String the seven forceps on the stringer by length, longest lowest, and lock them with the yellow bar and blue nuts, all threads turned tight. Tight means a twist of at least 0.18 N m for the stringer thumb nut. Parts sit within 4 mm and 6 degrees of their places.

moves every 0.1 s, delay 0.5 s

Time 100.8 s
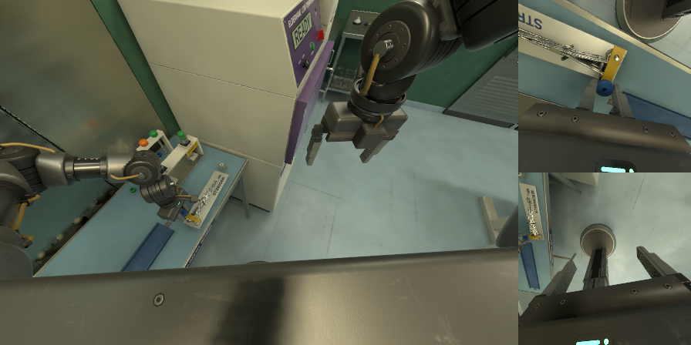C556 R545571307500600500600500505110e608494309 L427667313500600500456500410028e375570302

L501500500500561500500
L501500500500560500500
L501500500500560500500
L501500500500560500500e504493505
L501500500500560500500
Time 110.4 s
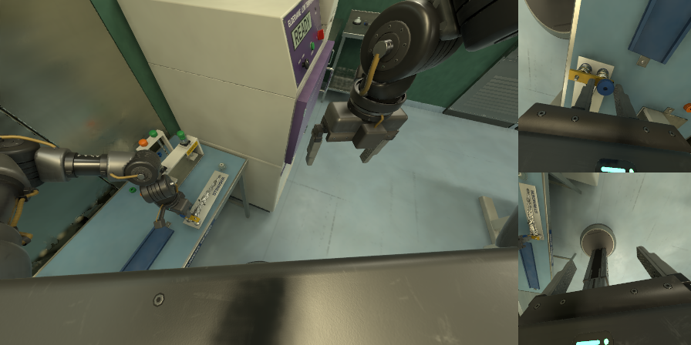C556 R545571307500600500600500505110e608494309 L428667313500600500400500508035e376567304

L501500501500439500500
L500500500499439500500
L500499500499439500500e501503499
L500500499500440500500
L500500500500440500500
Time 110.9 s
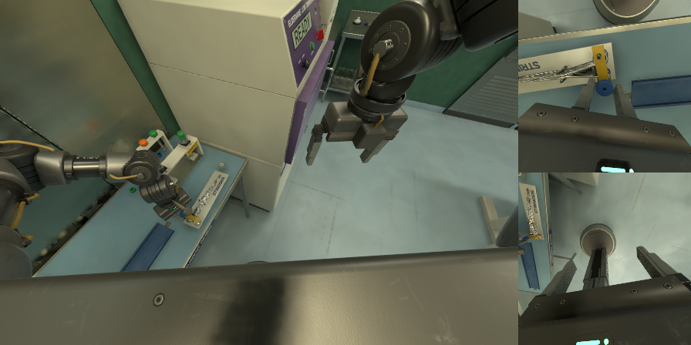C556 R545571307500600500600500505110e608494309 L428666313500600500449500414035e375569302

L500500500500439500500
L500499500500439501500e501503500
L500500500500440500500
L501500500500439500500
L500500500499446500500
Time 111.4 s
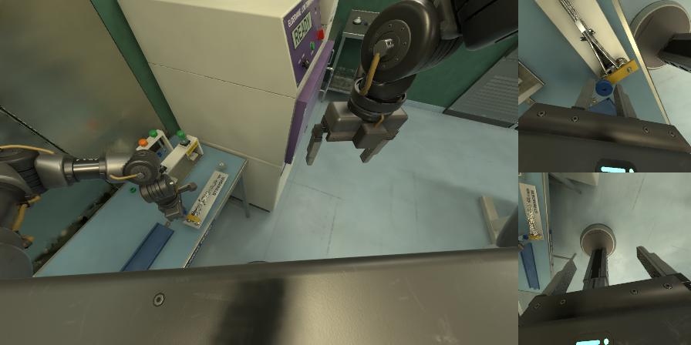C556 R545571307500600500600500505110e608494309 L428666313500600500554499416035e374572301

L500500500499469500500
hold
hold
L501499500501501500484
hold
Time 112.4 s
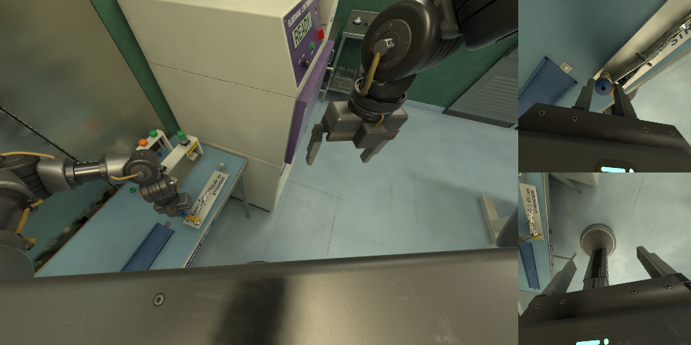C556 R545571307500600500600500505110e608494309 L427666313500600500599500517028e373575299

L502500500500557499500
L502500500500560499500
L502500500500561499500e501494503
L502500500500561499500
L502500500500561500500
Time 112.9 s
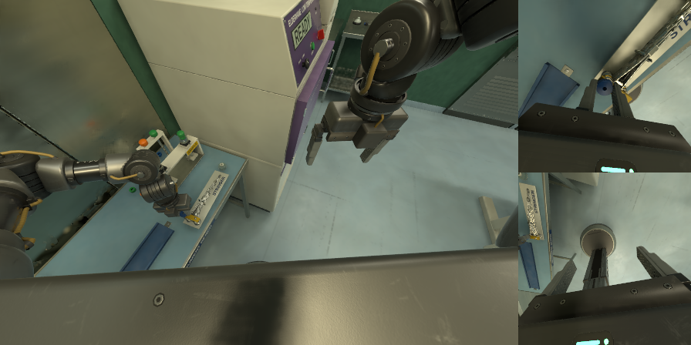C556 R545571307500600500600500505110e608494309 L427666313500600500599500489027e374573300

L501500500500562500500
L501500500500561499500e502494503
L501500500500561500500
L501500500500561500500
L501500500500560500500
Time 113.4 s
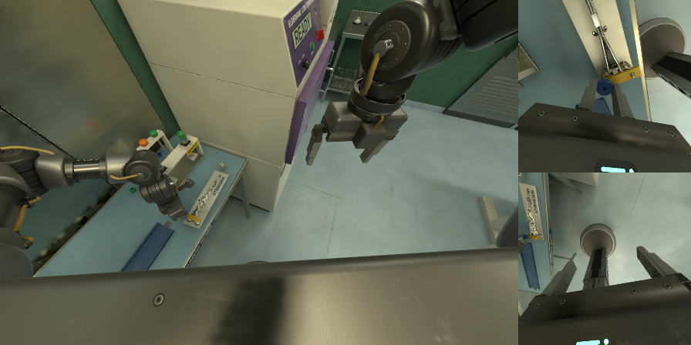C556 R545571307500600500600500505110e608494309 L427666313500600500534500406027e374571301

L502500500500561500500e503494505
L502500500500561500500
L502500500499560500500
L502500500499561500500
L502500500500561500500e503495504
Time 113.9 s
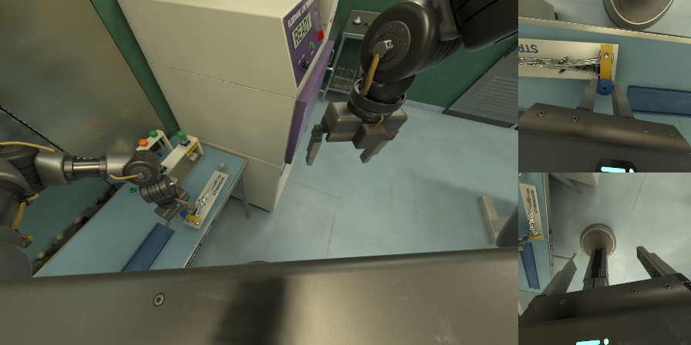C556 R545571307500600500600500505110e608494309 L427666313500600500431500428027e375569302

L502500500500561499500
L502500500500560499500e502493504
L502500500500561499500
L502500500500561499500
L502500500500561499500
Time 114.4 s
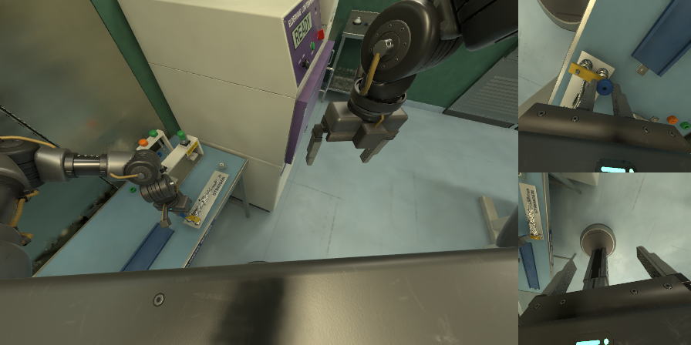C556 R545571307500600500600500505110e608494309 L427666313500600499409500541027e376566305

L502500500500560499500e503493504
L502500500500560499500
L502500500500561499500
L502500500500560500510
L502500500500543500508
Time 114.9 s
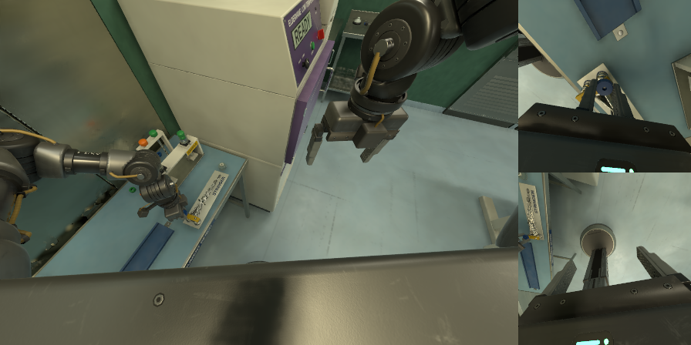C556 R545571307500600500600500505110e608494309 L427666313500600500486500599027e377563306

L502500500499519499500
hold
L500500500500499500500
L499500500500482500500e501500500
L499500499500460500500
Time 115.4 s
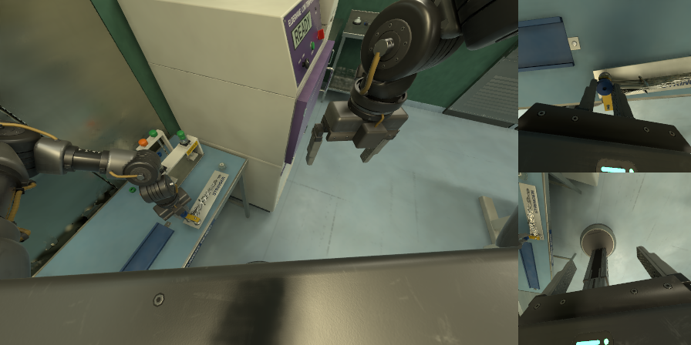C556 R545571307500600500600500505110e608494309 L428666313500600500577500564037e378561308

L500500500500446500500
L500500500500443500500
L500500500500442500500e500504498
L500500500500442501500
L500500500500442500500
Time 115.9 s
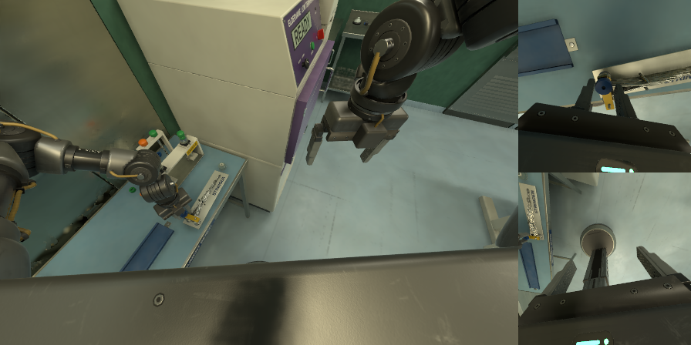C556 R545571307500600500600500505110e608494309 L428666313500600500559500580035e378561308

L500500500500442500500
L500500499500443500500
L500500500500442500500e499504498
L500500500500442500500
L500500500500442500500
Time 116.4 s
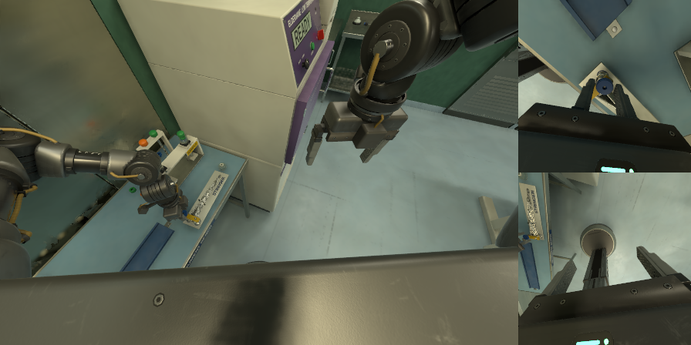C556 R545571307500600500600500505110e608494309 L428667313500600500458500591035e377564306

L500500499499442500500
L500500500499442500500e500502499
L500500500500442501500
L501500500500443501500
L501500500500442500500
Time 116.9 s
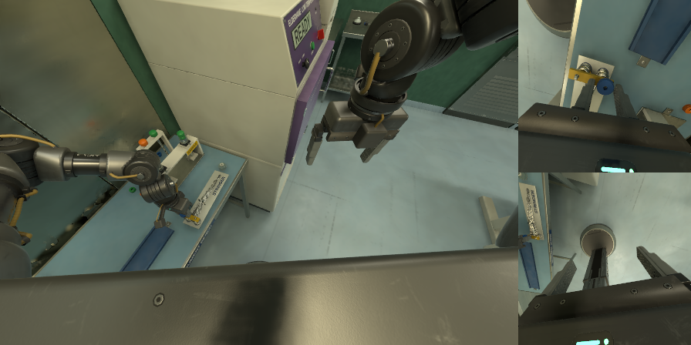C556 R545571307500600500600500505110e608494309 L428666313500600500400500508035e375567304

L500500500500442500500
L500500500500443500500e499503498
L500500500500442500500
L500500499500442500500
L500500499500443500500
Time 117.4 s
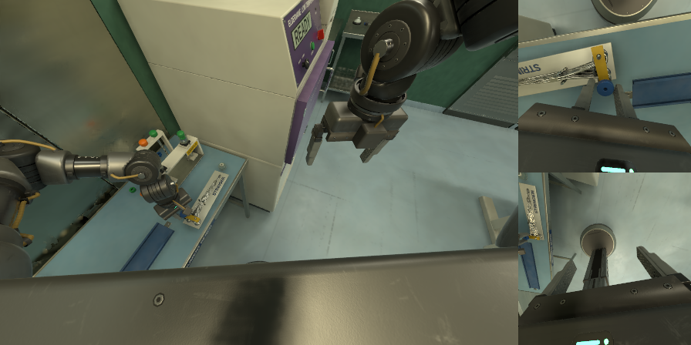C556 R545571307500600500600500505110e608494309 L428667313500600500445500416035e375569302

L500500500500442500500e500502499
L500500500499443500500
L500500500499459500500
L500500500500482500500
L500499500500496500500
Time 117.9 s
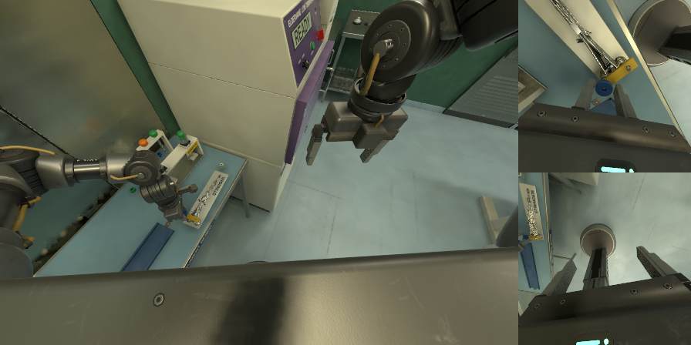C556 R545571307500600500600500505110e608494309 L428667313500600500547500412035e374572301

hold
hold
L500500500500501500465
hold
hold
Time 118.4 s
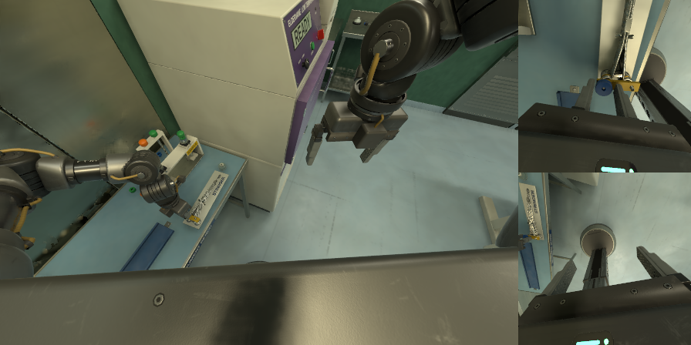C556 R545571307500600500600500505110e608494309 L428667313500600499588500452035e374573300

hold
hold
L501500500500516500500
L501500500500539500500
L501500500500552500500
L501500500500556500500e501496503
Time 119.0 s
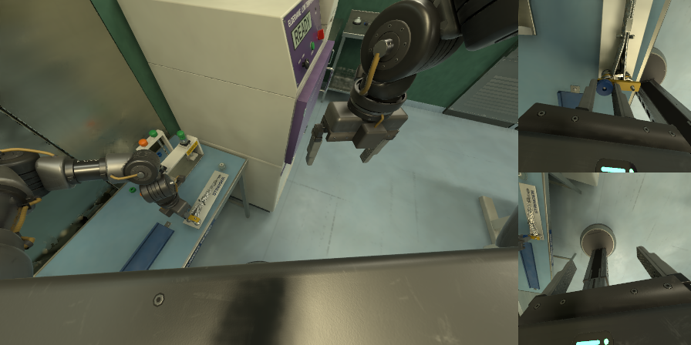C556 R545571307500600500600500505110e608494309 L428666313500600499588500452028e374573300

L501500500500556499500
L501500500500556499500e501494503
L501500500500556499500
L501500500500556500500
L501500500500556500500
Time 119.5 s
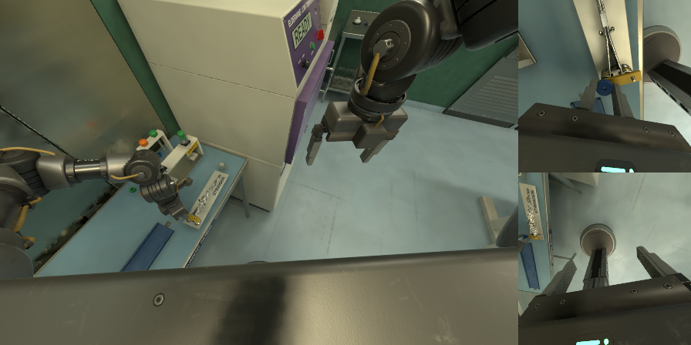C556 R545571307500600500600500505110e608494309 L428667313500600499538500408028e374572301

L501500501500556499500e501494503
L501500501500557499500
L501500501500557500500
L501500501500556500500
L501500501500556499500e503493504
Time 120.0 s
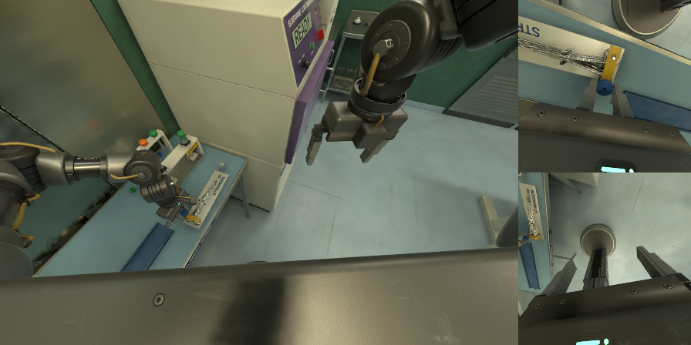C556 R545571307500600500600500505110e608494309 L428667313500600500450499414028e375570303

L501500501500542499500
L502500501500522500500
L502500501500511500500
L502500501501507499500
L502500501501507499500
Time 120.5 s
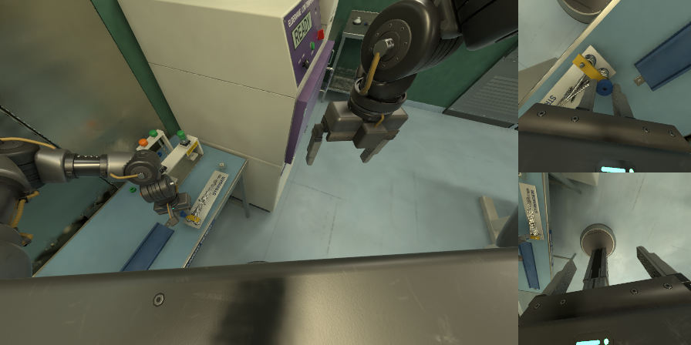C556 R545571307500600500600500505110e608494309 L428667313500600499400500509028e376567304

L502500501500506499500
L502500501500506500500
L502500501500507500500
L502500501500507499500
L502500501500507499500
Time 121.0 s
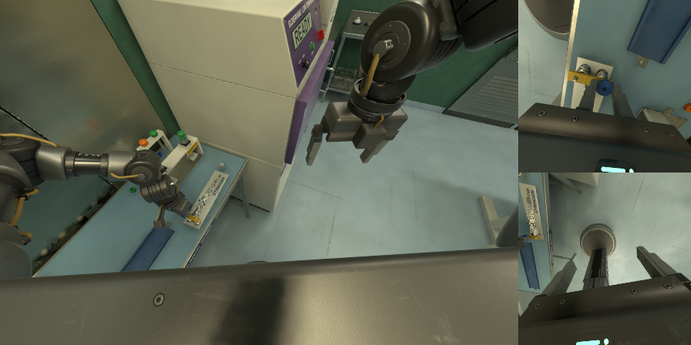C556 R545571307500600500600500505110e608494309 L427667313500600500406500533028e376566305

L502500501500506500500
L502500501500506500500
L502500501500510499500
L502500501501516499500
L502500501501519499500
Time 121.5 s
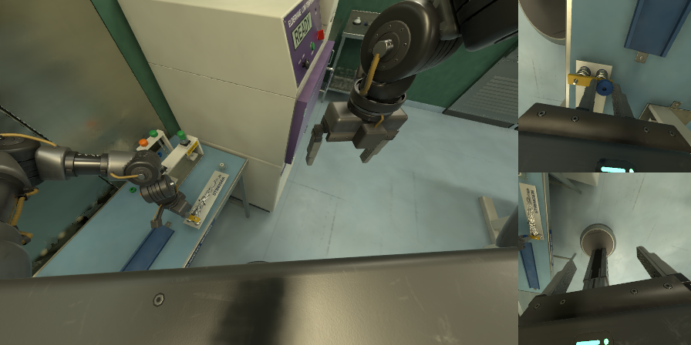C556 R545571307500600500600500505110e608494309 L427667313500600499410500544028e376566305

L502500500500519500500
L501500499500519500500
L501500499500519500500
L501500499500519500500
L501500499500520500500
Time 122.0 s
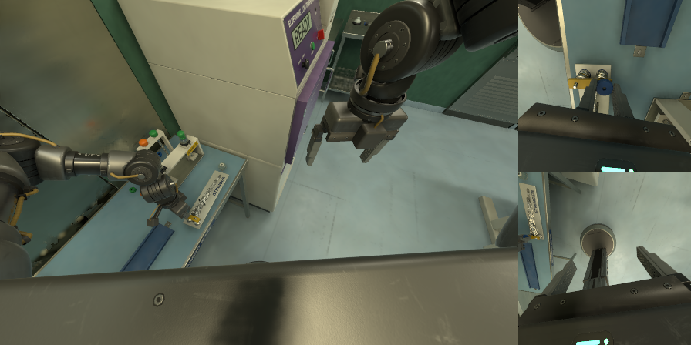C556 R545571307500600500600500505110e608494309 L428667313500600500420500561028e376565305

L501500500500516500500
L501500500500511500500
L501500500500508500500
L500500500500507500500e501497502
L500500500500507500500
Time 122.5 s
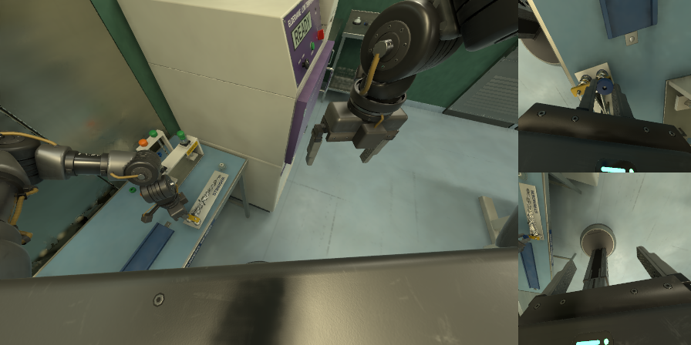C556 R545571307500600500600500505110e608494309 L428667313500600500445500584027e377565305

L500500500500507500500
L500500500500507500500
L500500500500507500500
L500500500500507500500
L500500500500507500500
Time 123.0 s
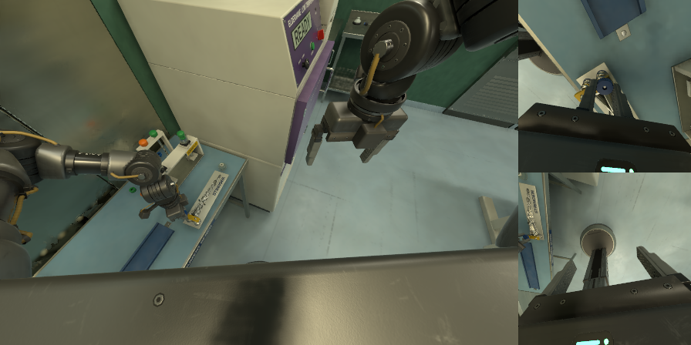C556 R545571307500600500600500505110e608494309 L428666313500600500462500592027e377564306

L500500500500508500500
L500500500500508500500
L500500500500511500500
L500500500500498500500
hold
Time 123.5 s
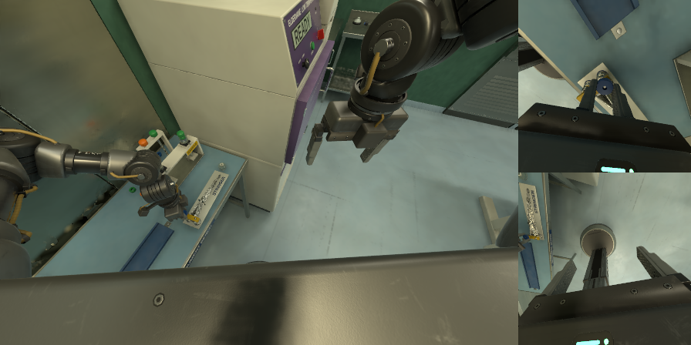C556 R545571307500600500600500505110e608494309 L428666313500600500471500596027e377564306

hold
hold
hold
L500500500500499500510
L500500500500500500508
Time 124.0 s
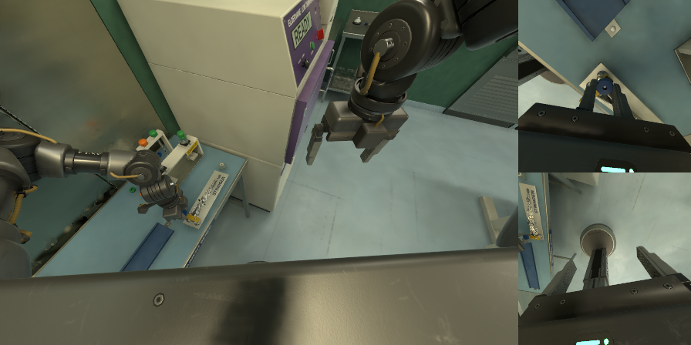C556 R545571307500600500600500505110e608494309 L428666313500600500476500597027e377564306

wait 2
L498496499500497500500
L491486496500492500500
L479481490500483500500
L462487481500469500500
L447496473500457500510
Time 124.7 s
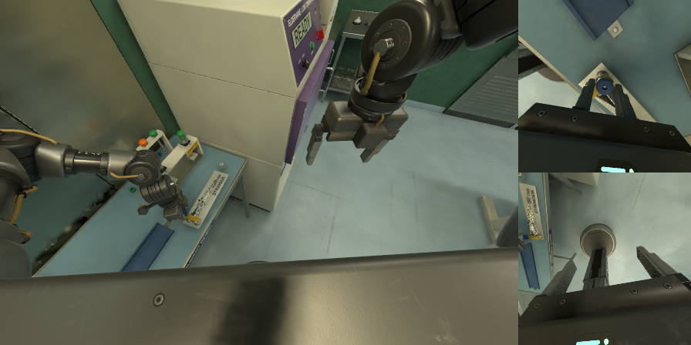C556 R545571307500600500600500505110e608494309 L428666313500600500476500597035e377564306

L441500470500452500500e455492440
L440501470500451500500e461490437
L441500471500451500500
L442501471500452500500
L442501471500451500500
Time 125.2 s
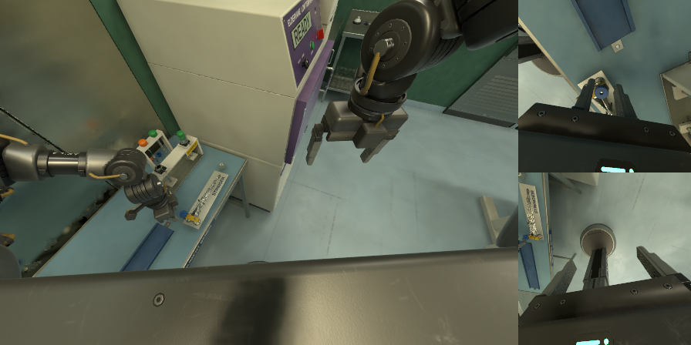C556 R545571307499600500600501505110e607494309 L412661306500600500437500578035e362559292

L441502471500451500500
L441503471500451500500
L441505471500452501500
L441506471500451501500
L442506472500452500500
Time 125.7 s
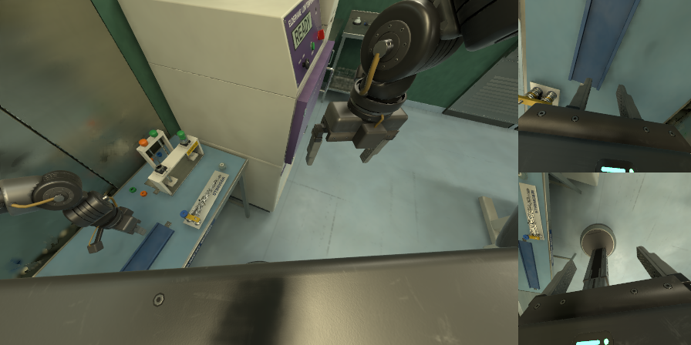C556 R545571307500600500600500505110e608494309 L381661291500600500400500498045e345554257

L441506471500451500500
L442507472500452500500e502499483
L441508471500451501500e501502489
L441509472500451501500e500502499
L443509472500454500500e499502508
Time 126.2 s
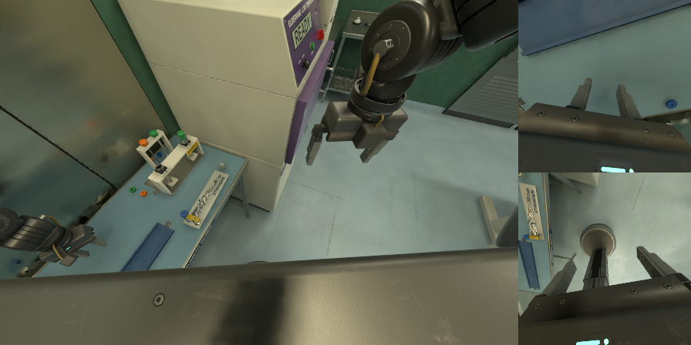C556 R545571307500600500600500505110e608494309 L349664276500600500441500419045e343550233

L451510477500460500500
L466512484500472501500
L481511492500484501500
L493506496500493501500
hold
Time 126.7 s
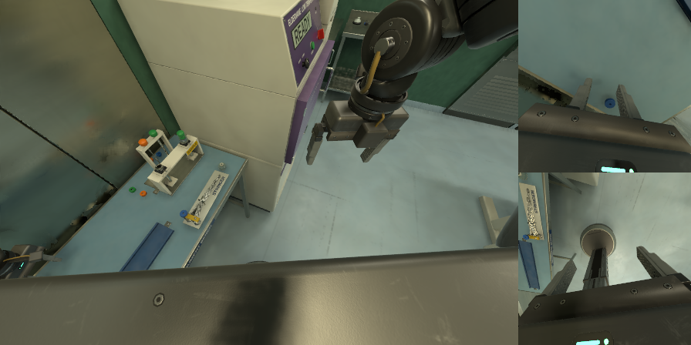C556 R545571307500600500600500505110e608494309 L320668263501600500518500402045e343550230

hold
L500500500
hold
hold
L500510501
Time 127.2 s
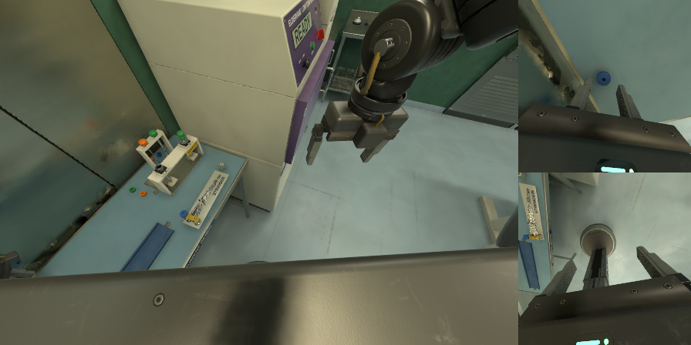C556 R545571307500600500600500505110e608494309 L307672256500600500552500415045e343553235

L499520502
L500522502499500500500e503518516
L500517501
L500510499
hold
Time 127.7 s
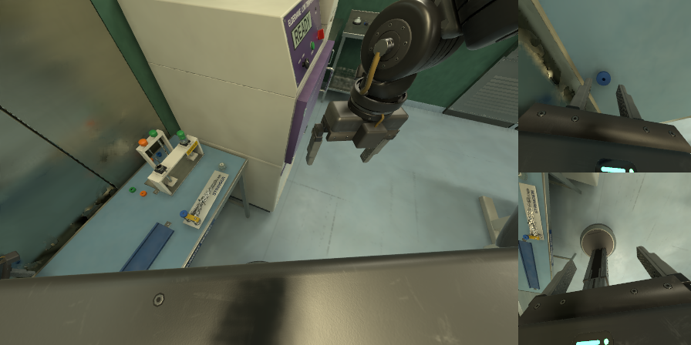C556 R545571307500600500600500505110e608494309 L307673256500600501552501415045e343554237

hold
L501499500500500500460
L500500500500500500460
L500500500500500500460
L500500500500500500460
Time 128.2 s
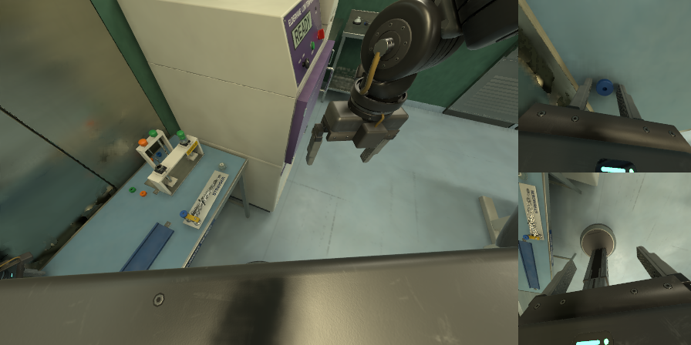C556 R545571307500600500600500505110e608494309 L307681257500600499552500415045e344560242

hold
hold
hold
hold
hold
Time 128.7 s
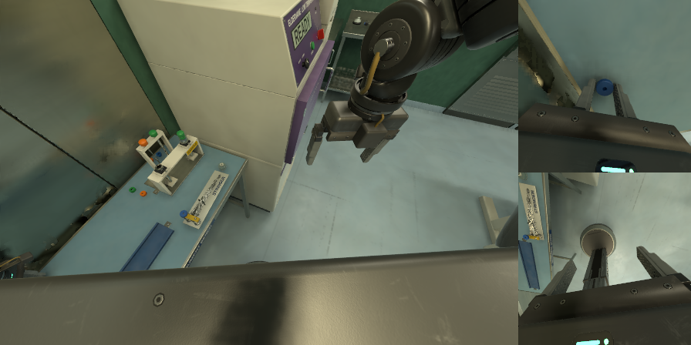C556 R545571307500600500600500505110e608494309 L307681257500600500552500415028e344560242

hold
L500487500
L503473501
L517466506500497500500
L534468513500494499500
L547476519500492499500
L555486522500490500500
L559492524500490500500
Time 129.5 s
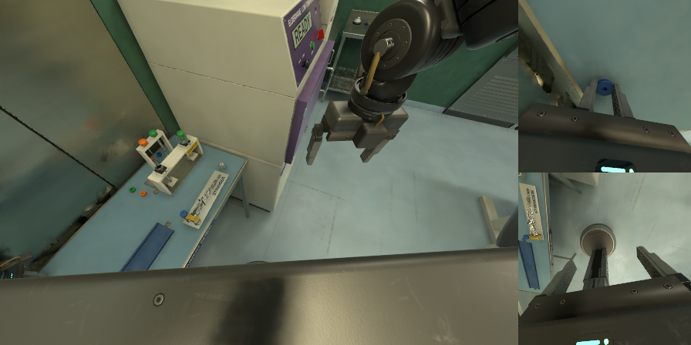C556 R545571307500600500600500505110e608494309 L307678257500600500552500415028e343556238

L559492525500490499500
L559492524500490499500
L559493523500489499500
L559493523500489499500
L560494524500490499500
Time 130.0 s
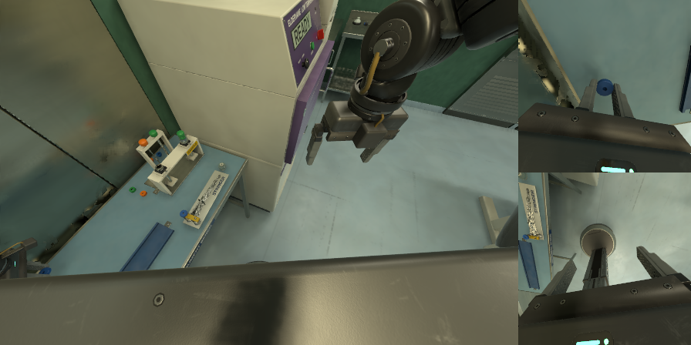C556 R545571307500600500600500505110e608494309 L328665265499600500563501423028e343548229

L559495524499490500500
L559495524500490500500
L558496524500489500500e508516551
L559497524500489499500e512514558
L559498524500490499500
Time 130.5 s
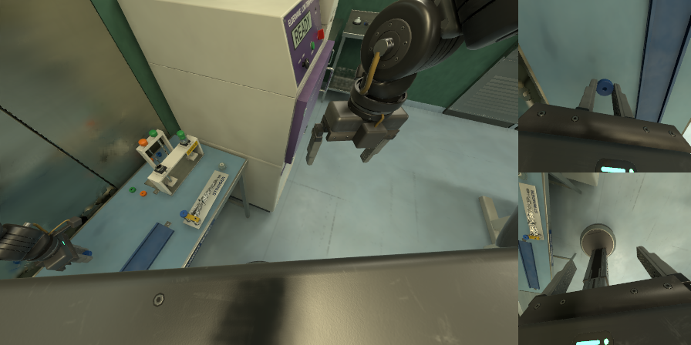C556 R545571307500600500600500505110e608494309 L363661279500600500578500437028e343551237

L559499523499490500500
L560499524499489500500
L559499524500489500500
L560500523500489499500e546510564
L557500522500490500500e550502562
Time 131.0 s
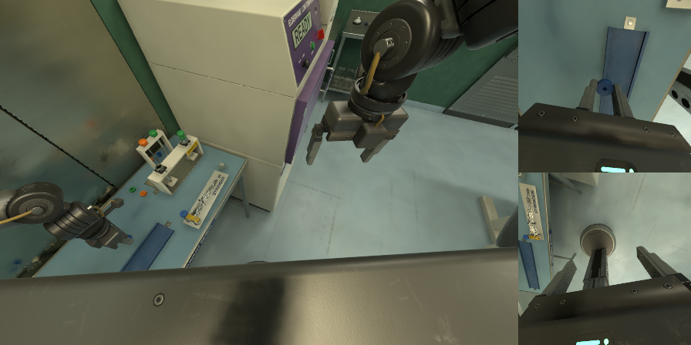C556 R545571307500600500600500505110e608494309 L392659290500600500587500451028e349560265

L550501520500491500500e547501550
L540503516500493500500e539505534
L528507511500495499500e525508519
L515510505500497499500
L506508502
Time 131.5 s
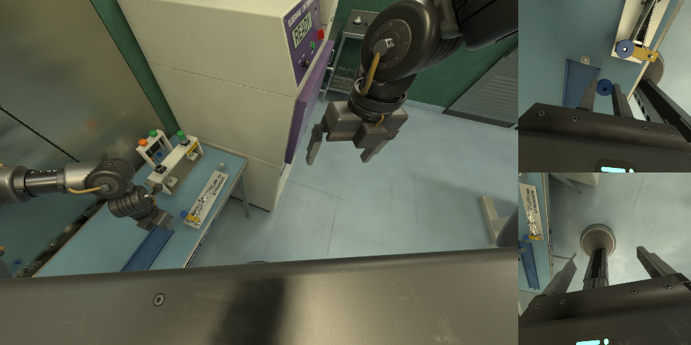C556 R545571307500600500600500505110e608494309 L426659303500600500596500471028e371567300

hold
hold
hold
hold
hold
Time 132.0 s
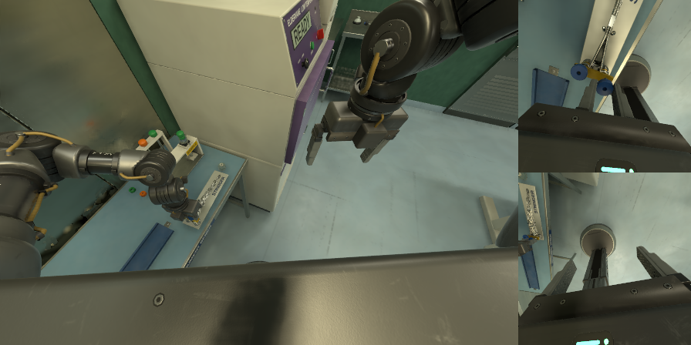C556 R545571307500600500600500505110e608494309 L439662308500600500598500478028e383570310

L498502499500499501500
L498505499
L499506500
L500505500
L500504500
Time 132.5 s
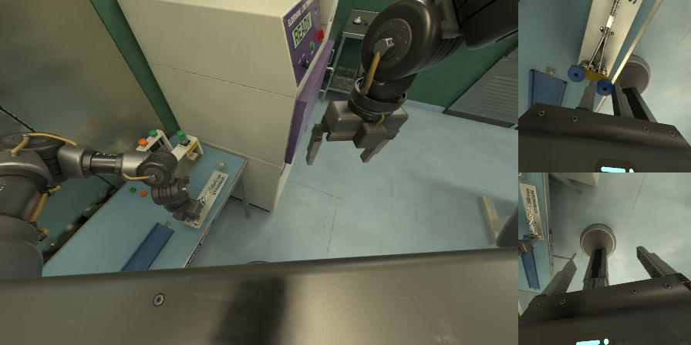C556 R545571307500600500600500505110e608494309 L440663309500600500598500478028e383570309

L500504500
L500503500
L500502500
L500500500
hold
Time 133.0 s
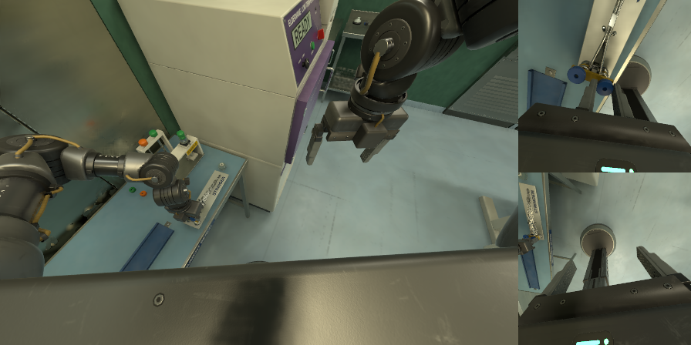C556 R545571307500600500600500505110e608494309 L439665309499600500598500479028e384572309

hold
hold
hold
hold
L500500500500524500500
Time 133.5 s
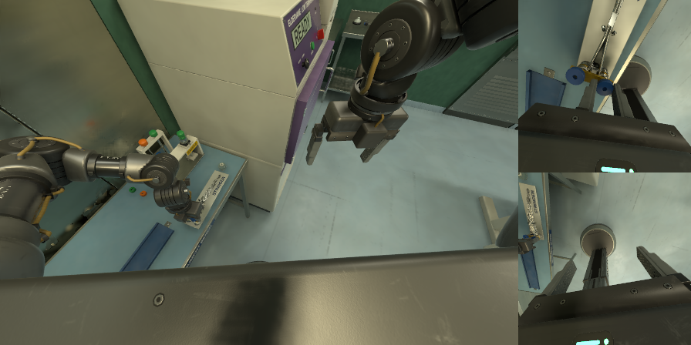C556 R545571307500600500600500505110e608494309 L439666309500600500598500479028e384572309

L500500500500548500500
L500500500500557500500
L500500500500558500500e501494503
L500500500500559500500
L500500500500559500500
L500500500500559500500
L500500500500560500500e502495503
